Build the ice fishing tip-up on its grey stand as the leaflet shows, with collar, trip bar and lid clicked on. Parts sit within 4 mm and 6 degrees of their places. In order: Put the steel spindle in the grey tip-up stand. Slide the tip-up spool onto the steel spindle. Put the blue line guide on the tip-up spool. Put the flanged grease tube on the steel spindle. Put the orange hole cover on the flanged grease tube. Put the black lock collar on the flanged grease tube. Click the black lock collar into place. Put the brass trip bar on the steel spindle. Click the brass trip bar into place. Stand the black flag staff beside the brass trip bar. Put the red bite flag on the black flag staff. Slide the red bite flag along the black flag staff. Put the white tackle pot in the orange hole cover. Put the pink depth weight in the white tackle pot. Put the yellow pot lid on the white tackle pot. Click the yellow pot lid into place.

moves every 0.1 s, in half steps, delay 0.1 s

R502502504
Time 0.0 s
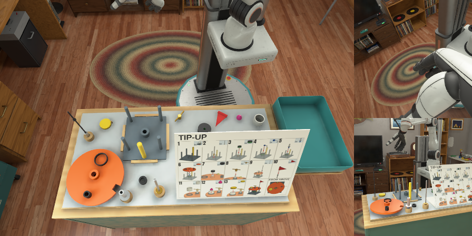C561 R457629452436571529564528572136t521485675i530648677m506649678r482650673l460647646e562570471

Ri499500500m500497500
Ri497500500m500473498r500485502l500497502
Ri494500500m501438479r501441491l502469509
Ri493500499m502425446r502417458l509424494
Rm503448440r503433425l510416454
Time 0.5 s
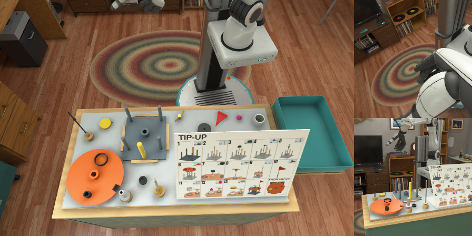C561 R457630452436571529564528572108t521484675i524647677m507582651r483585658l464605654e562570471

Rm502480460r502472437l506450436
Rr501496469l501488453
R500502504m500499492r501500493l500502480
Ri500501500m500500494r500500497l501501494
R498504496498494498500t500506501i500496500l501501496
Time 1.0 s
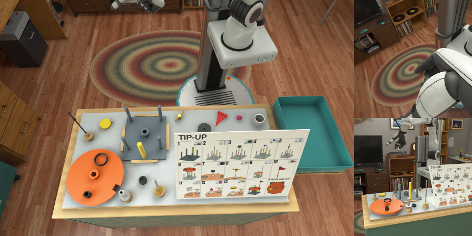C561 R457630452436571529564528572097t521484675i522643678m509562607r486557595l469555587e562570471

R494506487497486494500t500511501i500490500m500500498
R491508475495478491500t500514501i500488500
R486510465492472487500t500513500i500489500
R485510461492468487500t500512500i500488500
R487510457492466487500t500512500i500489500
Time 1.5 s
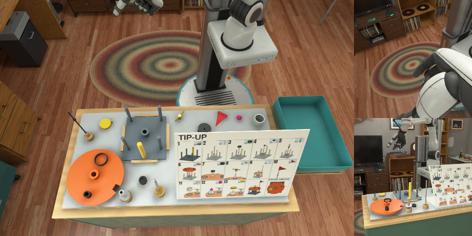C561 R454632443439578512550526582068t522504677i522625678m509562605r486557594l470556585e562570470

R489508455490464487500t500512500i500489500
R488508453490464487500t500511500i500488500
R488506453491466489500t500510500i500488500
R490506453491466491500t500510500i500488500
R494506450491464491500t500510500i500488500
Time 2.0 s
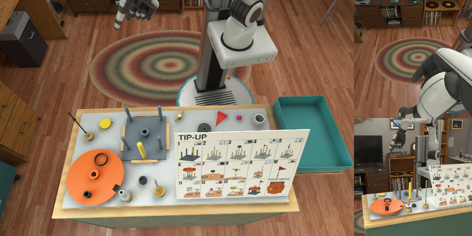C561 R451634429447584490527528592043t522520677i522608678m509562605r486557594l470556585e561570470

R496504450491462491500t500510500i500495500
R496504448491462493500t500510500i500496500
R496502446491464495500t500504499i500492498m500500499r500500499
R500502446491464495500t501517496i502478495m500500496r500501497l500500497
R502502445491462495500t500499500i499500500m500500501r500500501l501500500
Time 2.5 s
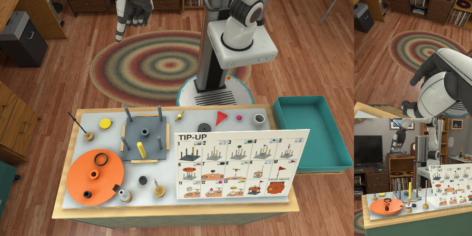C561 R450635413461587468498534594023t522534676i522595677m509562604r486557593l470556584e561570469

R502500445491462495500t501512498i501492498m500500499r500500499l501500499
R501498443492464497500t499494502i498511502m500500503r500500502l500500502
R503498443492464499500l500500501
R505498443492462499500
R508496445492462499500
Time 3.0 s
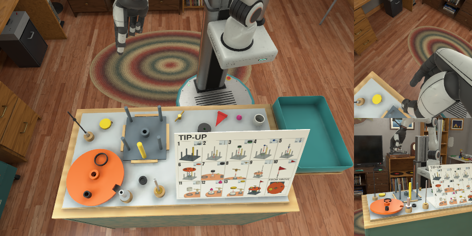C561 R451635396479585452468540586021t521536676i522596678m509562606r486557594l469556585e560571468

R507496443490462499500
R509496443490464501500
R510496445490464503500
R512494444490462503500
R512492444490464503500
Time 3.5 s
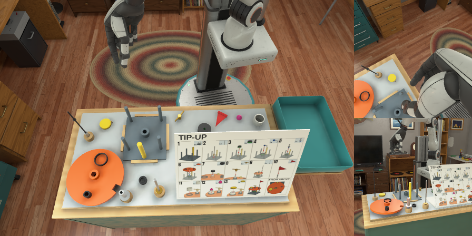C561 R454634378498582442441545567023t521535677i522597678m509562606r486557594l470556585e558572466

R512492444491464505500
R514494444491464507500
R513494442489464507500
R514494444489466507500
R514496446489466507500
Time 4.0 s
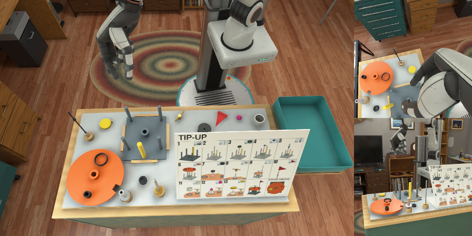C561 R458631360516577438418546536023t521535677i521597678m509562606r486557594l470556585e555573463

R514496446489466509500
R514496446489464511500
R514498446489464511500
R514502446489466511500
R514502444487468512500
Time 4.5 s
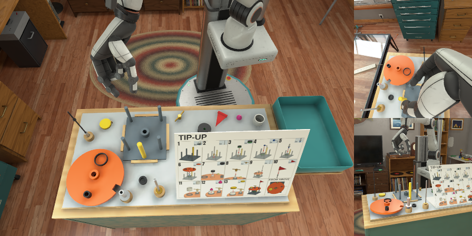C561 R462631346528575440408540506023t521535677i521597678m509562606r486557594l470556585e552575460

R516506444487468512500
R514508446487468514500
R514512448487470514500
R512514450485472512500
R510518450485474512500
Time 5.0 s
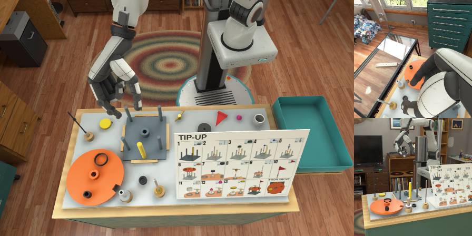C561 R465633330538573443408528474023t521535677i521597678m509562606r486557594l470556585e547579454

R511524452487474514500
R513528454487476512500
R511530456487478512500
R511536456489478511500
R511540456489480509500
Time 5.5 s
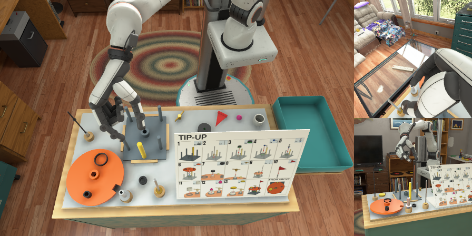C561 R468640315543573447416512448023t521535677i521597678m509562606r486557594l470556585e540585445

R511544458489482507500
R512546462487482508500
R510544469489484507500
R509538477493490505500
R509522489494494503500
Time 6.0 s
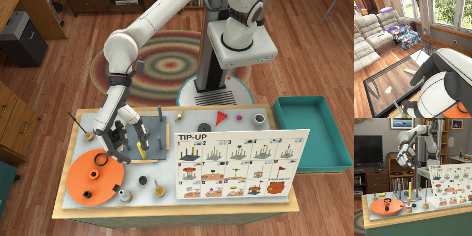C561 R470651304547571448424502434023t521535677i521597678m509562606r486557594l470556585e535593439

R506510499
hold
hold
hold
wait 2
R505502507
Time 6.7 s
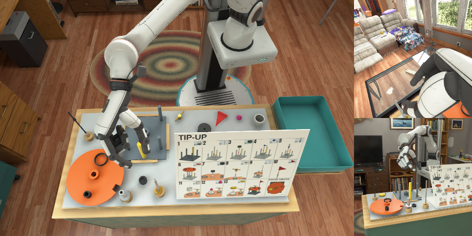C561 R471652303547571447425501434023t521535677i521597678m509562606r486557594l470556585e534593438

hold
hold
hold
R508524501
R514550496
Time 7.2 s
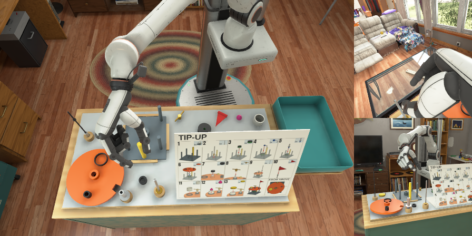C561 R471653304547571447425500434023t521535677i521597678m509562606r486557594l470556585e535593439

R519572490
R521580490
R519570492
R517550494
R519538490500500500500
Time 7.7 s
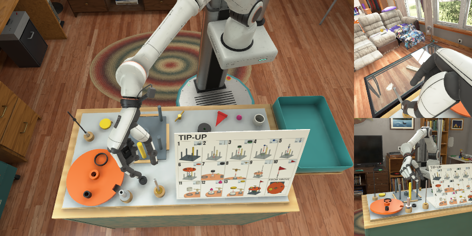C561 R476671300547571447425501434023t521535677i521597678m509562606r486557594l470556585e534596435

R520532486
R513518490
R506506501
hold
hold
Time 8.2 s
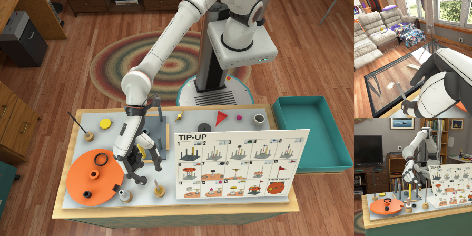C561 R478676297547571448425501434023t521535677i521597678m509562606r486557594l470556585e534598432

R513514490
R522526477
R525532477
R520526486
R511514495
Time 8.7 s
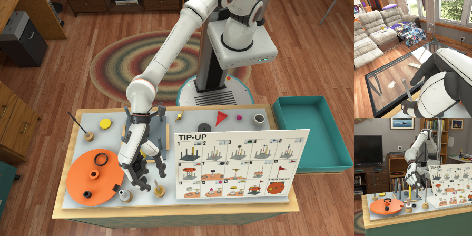C561 R482681293548571448426501433023t521535677i521597678m509562606r486557594l470556585e534601429

hold
hold
Rt500504500i500499500
Rt500509500i500493500
Rt500513500i500489500
Rt500511500i500489500
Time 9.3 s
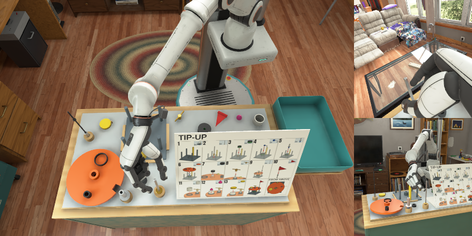C561 R483682292547571448425501433018t521539677i522596678m509561606r486557594l470556585e535601428

Rt500502499i500498499m500500499
Rt501507498i501493498m500500497r500500498l501500498
Rt500499500i500499500m500501500r501500500l501500500
Rt500504499i500496499m500500499r500500499l500500499
Rt501509497i502492497m500500496r500500496l500500497
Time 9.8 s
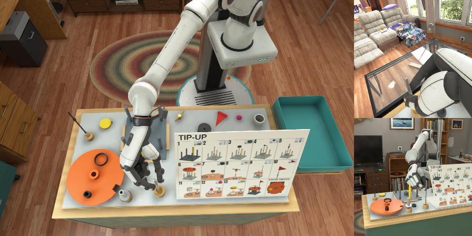C561 R483682292547571448425501434001t522550676i523583677m509562604r486557593l470556584e535601428

Rt501515496i502486496l501501496
Rt501511497m500500495r500500496l501501496
Rm500500496r500500496l501501497
Rt501511497i502489497m500500496r500501496l501501497
Rt501512496m500500496r500501496l500501497
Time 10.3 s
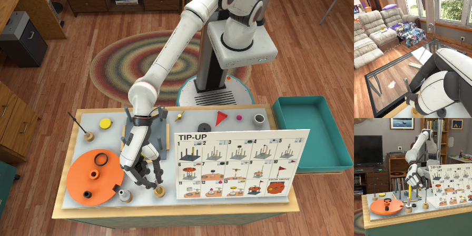C561 R483682292547571448425501434000t522554675i523579676m509562598r486557587l470557579e535601428

Rt501513496i502489496m500500496r500501496l500501497
Ri502488496m500500496r499501496l500501497
Rm500500496l500501497
Rm500501496r499502498
hold
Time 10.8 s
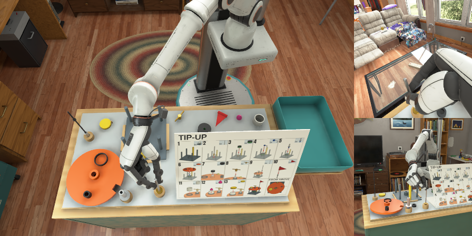C561 R483682292547571448425501434000t522555675i524578677m509562592r486558581l469559574e535601429

R503498506
R503478506t502513496i502487495m500501499r500502499
R502454504
R503434506
R501432510
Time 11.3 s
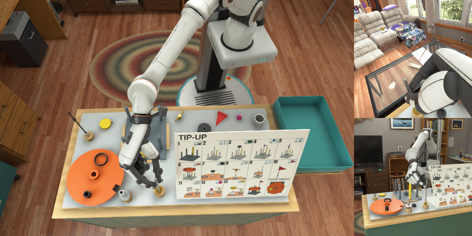C561 R483678292547571447425501434000t522555675i524578677m509564589r486561580l469559573e536600430

R497430523
R490430537
R486422554
R483422564
R480422573
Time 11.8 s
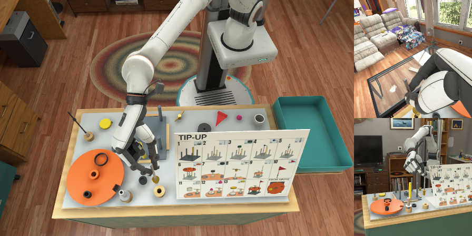C561 R481658299547571447425501434000t522555675i524578677m509564589r486561580l469559573e539591437

R479432579
R475444583
R472460590
R473488594
R473514594
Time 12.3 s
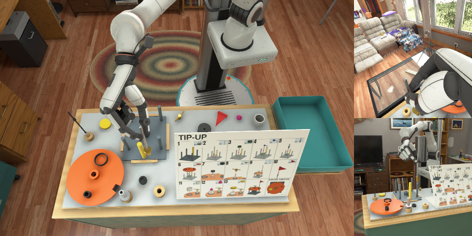C561 R474641322546571447425500434000t522555675i524578677m509564589r486561580l469559573e543581453

R474540590
R476558585
R477572579
R478578573
R483576560
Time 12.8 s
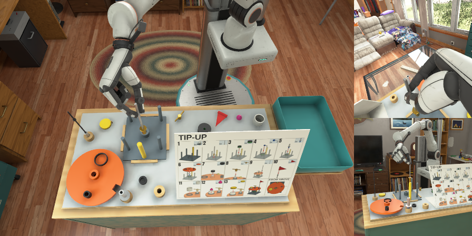C561 R468652342547571447425500434000t522555675i524578677m509564589r486561580l469559573e542579459

R488570550
R494562531
R498554516
R501530506
Rt503514496
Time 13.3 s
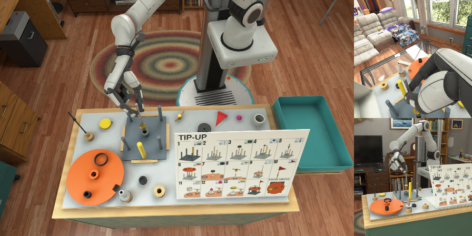C561 R465670353547570447425501433000t522555675i524578677m509564589r486561580l469559573e537581460

hold
R502500504
hold
R502504502502500502500
R502508502504500502500
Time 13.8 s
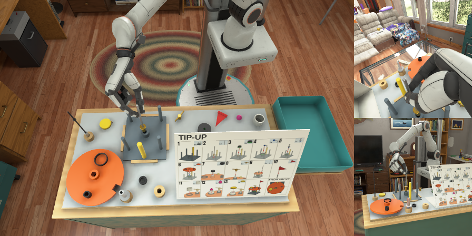C561 R465671353547571447425501434000t522555676i524578677m509564589r486561580l469559573e537582459

R502512502
R502514502
R502512504
R500508504
R500504504
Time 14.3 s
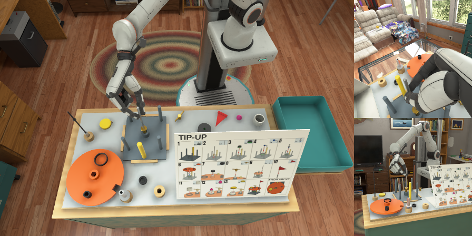C561 R465674353547572449425502433000t522555676i524578677m509564589r486561580l469559573e536582459

R500502504
hold
hold
R502512504
R502526504
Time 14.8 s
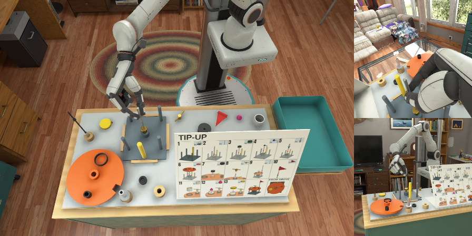C561 R465675353547572449425501434000t522555676i524578677m509564589r486561580l469559573e536582459

R502528502
R502520502
R502512504
hold
hold
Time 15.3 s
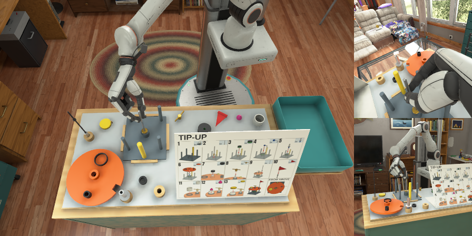C561 R465680353547572449425501433000t523555676i524578677m509564589r486561580l469559573e534584457

hold
Rt502510497i501490497
Rt500503499i500497499
Rt500499500i500501500
Rt500499500i500501500
Rt500498500i500502500
Rt500498500i500502500
Rt500496500i500504500
Rt500495500m500500503r500499502l500499502
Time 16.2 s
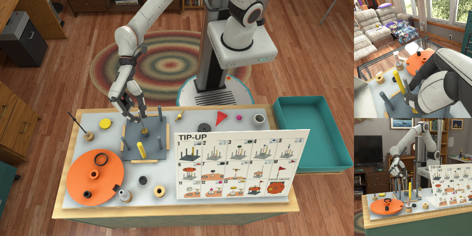C561 R465680353547572449425502434000t522552676i524581677m509564589r486561580l469559573e534584457

Ri499503500m500498507r500497504
Rt499497501i498503501m500499505r500496505l501498507
Rm499499509r500498509l501499505
Rt499499500m499501506
Rt500499500i500501500m499502505r500500506l500500502
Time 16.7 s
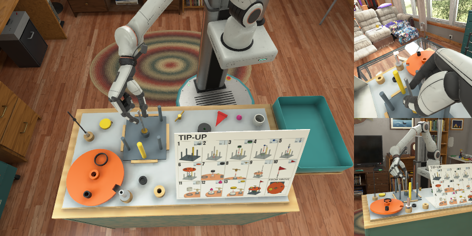C561 R465680353547572449425502434007t522546677i522587678m509562598r486557589l469557579e534584457

Rm500500503l500500502
Rm500500503r500500502l500500502
R500496504t500498500i499502500l500500502
R495478511m500499502r500500501l501500502
R490456517t500498500i499502500m500499502
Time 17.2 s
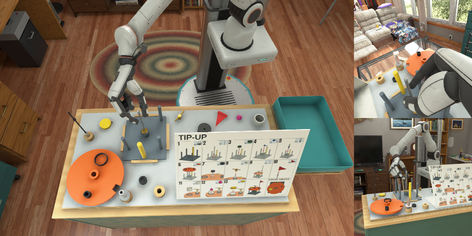C561 R465679353547572449425502434010t521544677i522589678m509563604r486557593l469557583e534583458

R488438520t500493500i500507500l501499501
R490432519500498500500t500488500i500512500l500499501
R504426514500496500500t500484500i500516500l500499501
R519426510500494500500t500484500i499516500
R535442506502490502500
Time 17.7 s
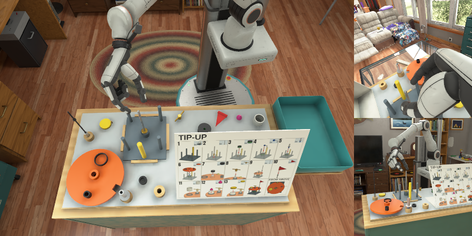C561 R463662356548572449426501433032t521529677i522604678m509562605r486557594l469556584e538580462

R547472505502488502500
R565504503500484502500i500501500
R579528505500480502500
R583542504502478502500
R583548504502478504500
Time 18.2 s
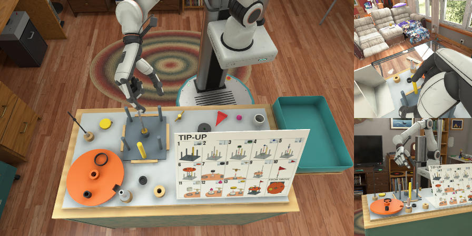C561 R480660357552574457436500423044t521521677i521612678m509562605r486557594l469556584e546576464

R583550504502480504500
R583552504502480502500
R583554506502480502500
R583554504502480502500
R579554505502480502500
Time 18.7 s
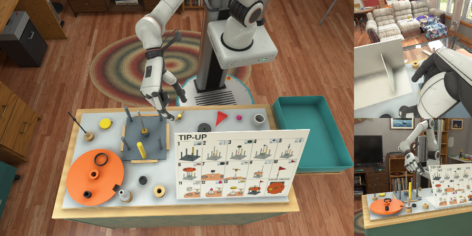C561 R503674358556577469451500413044t521521677i521612678m509562605r486557594l469556584e550574463

R575560505502482502500
R565570505500484502500
R553576504500486502500
R539580504500490502500
R529578505500494502500
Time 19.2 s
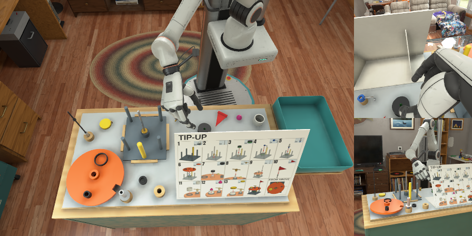C561 R521695359558579479466500406044t521521677i521612678m509562605r486557594l469556584e548577457

R523570505500496500500
R515554504500498500500
R506530503
hold
hold
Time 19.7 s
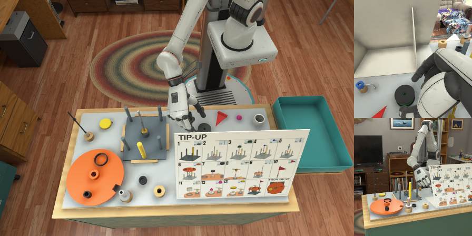C561 R525706359559579481468501405044t521521677i521612678m509562605r486557594l469556584e544581452

hold
hold
hold
R500500502
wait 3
R512518497
R523534489
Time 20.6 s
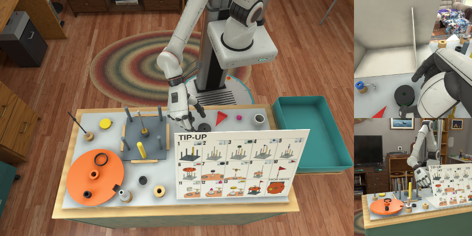C561 R525706359558579480468500405044t521521677i521612678m509562605r486557594l469556584e544581452

R527538489
R522530495
R512516501
hold
hold
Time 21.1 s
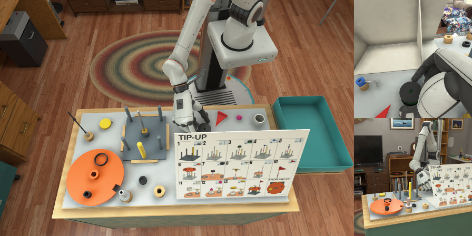C561 R530714356559579481468501405044t522521677i521612678m509562605r486557594l469556584e542583448

Rt500506500i500495500
hold
Rt500506500i500495500
Rt500506499i501494499m500500499r500500499
Rt500512498i501489498m500500495r500500496l501501496
Rt500516497i501485497
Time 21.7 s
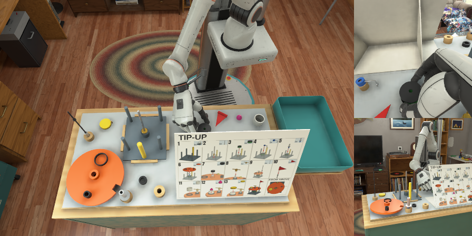C561 R530714356559579481468501405032t522529676i522604678m509562604r486557593l469556584e543583448

Rt501511498i501489498m500500495r500500496l501501496
Rt501511498i501489498m500500496r500500496l501501497
Rt501511498i501488498m500500496r500500496l501501497
Rm500500496r500501496l500501497
Rt501512498m500500496r500501496l500501497
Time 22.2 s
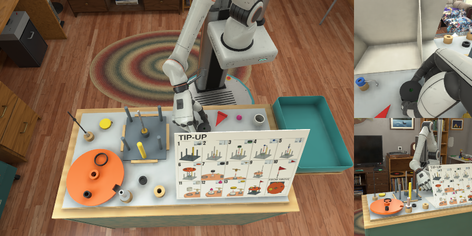C561 R530714356559579481468501405026t522534675i522600677m509562596r486557586l470558577e542583448

Rm500500496r500501496l500501497
Ri502488498m500500496r499501496l500501497
R500488502
R500462502m500502498r499502498l500501498
R492442503
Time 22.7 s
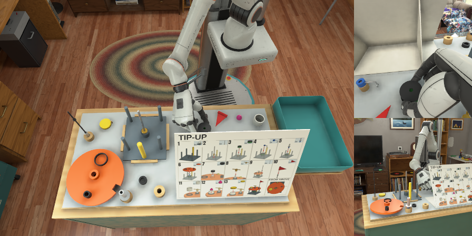C561 R530712356559579481468501405026t522534676i522600677m509563590r486558581l469559573e543583448

R480430500
R462426498r500502499
R445420496
R435418497
R431420498
